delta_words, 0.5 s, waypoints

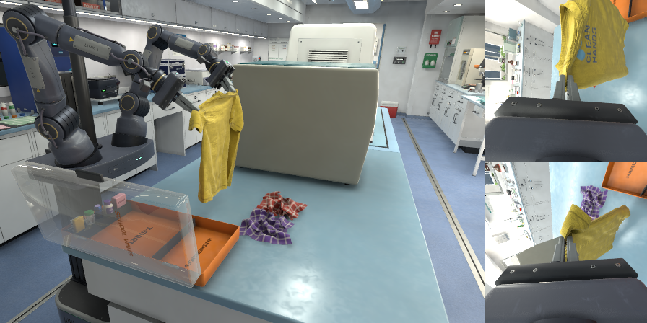R -148 178 950, 78 62 -4, -61 78 8, 3. L -41 148 1201, 47 59 -66, -60 76 25, 4. Base. Camera 579, 1 34 94, 100 -2 0

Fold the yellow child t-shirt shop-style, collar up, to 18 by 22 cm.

R right 24 up 18 near 11 tipnear 2 tipright 4 close 2 L right 24 up 19 near 9 tipnear 1 ccw 1 tipright 4 close 3 B500500500
